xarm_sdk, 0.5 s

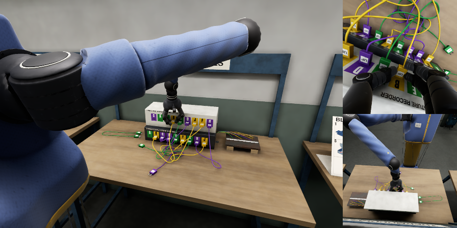R 833 -251 165, 27 4 -96, -35 93 -6, 15, tips 0 -17 174, 15 19 176, -15 20 178. Base. Camera -221 -563 667, 88 27 -38, 29 -96 -2
arm.set_servo_cartesian([832.7, -251.1, 165.2, -176.6, 15.4, -158.3])
arm.set_gripper_position(81)
arm.move_thumb(0.0, -17.5, 173.6)
arm.move_index(15.2, 19.2, 176.5)
arm.move_middle(-15.2, 20.0, 177.5)
base.move(0.0, 0.0, 0.0)

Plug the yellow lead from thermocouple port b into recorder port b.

arm.set_servo_cartesian([832.7, -251.0, 167.0, -176.5, 16.0, -158.3])
arm.set_gripper_position(130)
arm.move_thumb(0.0, -25.0, 176.4)
arm.move_index(15.2, 23.7, 178.1)
arm.move_middle(-15.2, 23.4, 178.2)
base.move(0.2, 0.0, 0.0)
